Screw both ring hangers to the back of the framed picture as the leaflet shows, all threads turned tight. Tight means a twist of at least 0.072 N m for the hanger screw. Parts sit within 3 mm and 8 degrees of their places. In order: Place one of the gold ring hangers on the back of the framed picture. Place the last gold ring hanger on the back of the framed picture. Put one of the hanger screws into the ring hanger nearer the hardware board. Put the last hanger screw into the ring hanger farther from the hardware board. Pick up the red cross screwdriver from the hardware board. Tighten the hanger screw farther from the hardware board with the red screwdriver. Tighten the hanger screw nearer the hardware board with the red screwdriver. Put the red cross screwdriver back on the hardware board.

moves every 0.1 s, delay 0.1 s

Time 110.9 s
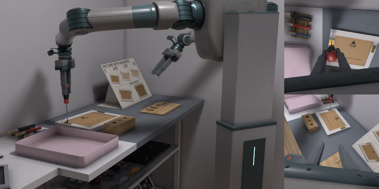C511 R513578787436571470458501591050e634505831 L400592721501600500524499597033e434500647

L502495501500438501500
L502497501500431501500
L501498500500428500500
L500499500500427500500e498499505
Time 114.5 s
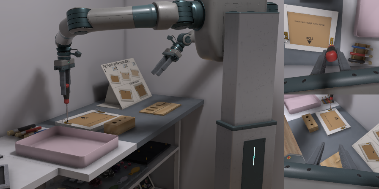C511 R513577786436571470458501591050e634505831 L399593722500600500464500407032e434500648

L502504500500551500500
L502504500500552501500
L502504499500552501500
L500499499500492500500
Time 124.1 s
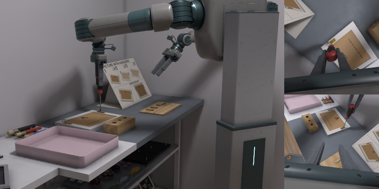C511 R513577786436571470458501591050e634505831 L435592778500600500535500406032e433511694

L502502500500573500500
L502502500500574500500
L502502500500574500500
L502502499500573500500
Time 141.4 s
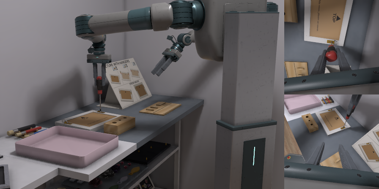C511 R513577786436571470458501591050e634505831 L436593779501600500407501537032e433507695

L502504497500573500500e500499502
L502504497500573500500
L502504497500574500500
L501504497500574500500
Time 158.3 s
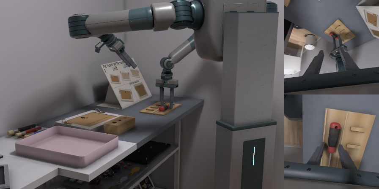C511 R532632808500600500411500545048e600514819 L483565773560575528457500590056e431506670

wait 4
R501498500
R501494500
R501487500e498490501
R501475499
R501464499
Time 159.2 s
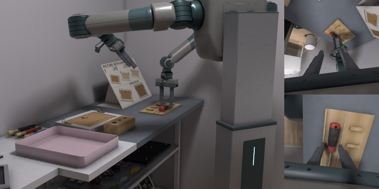C511 R532630809500600500411500545048e600511820 L483565773560575528457500590056e431506670

R502454499
R502448500e507465507
R502448500e507466506
R501453499e506468504
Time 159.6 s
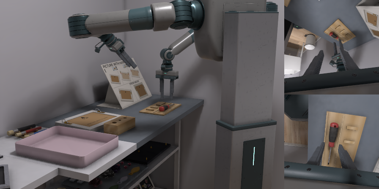C511 R532615809500600500411500545048e602499822 L483565773560575528457500590056e431506670

R502464499e503478503
R501474499e503483501
R502486499
hold
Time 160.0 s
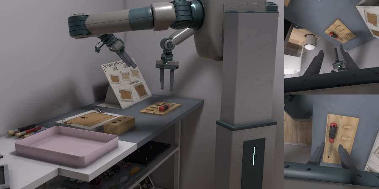C511 R532603808500600500411500545048e604492823 L483565773560575529457500590056e431506670

hold
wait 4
R501498500
hold
hold
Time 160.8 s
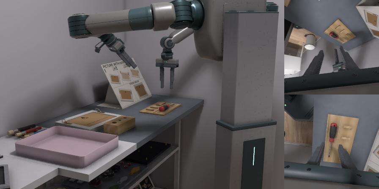C511 R532602809500600500411500545048e604491823 L483565773560575528457500590056e431506670

R502499500
hold
hold
hold
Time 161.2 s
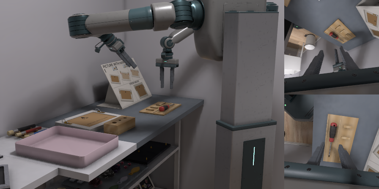C511 R532602809500600500411500545048e604491823 L483565773560575528457500590056e431506670

hold
hold
hold
hold
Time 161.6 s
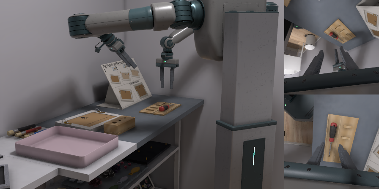C511 R532602809500600500411500545048e604491823 L483565773560575528457500590056e431506670

done
